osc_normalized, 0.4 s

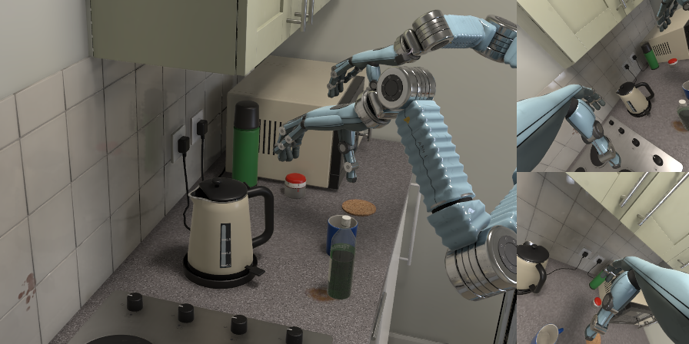R 527 57 416, 0 0 -100, 100 0 0, 108, tips 16 23 126, 25 155 127, 7 155 127, -11 156 122, -28 156 103. L 343 440 426, 0 -1 -100, -100 0 0, 108, tips 16 -23 126, 25 -155 127, 7 -155 127, -11 -156 122, -28 -156 103. Camera -344 1412 943, 59 -69 -41, -75 -66 4

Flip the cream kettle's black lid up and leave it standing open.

[0.000, 0.000, 0.000, 0.000, 0.000, 0.000, -1.00, 0.000, 0.000, 0.000, 0.000, 0.000, 0.000, 0.000, 0.000, 0.000, 0.000, 0.000, 0.000, 0.000, 0.000, 0.000, 0.288, 0.076, -0.135, -0.121, -0.055, 0.022, -1.00, 0.000, 0.000, 0.000, 0.000, 0.000, 0.000, 0.000, 0.000, 0.000, 0.000, 0.000, 0.000, 0.000, 0.000, 0.000]
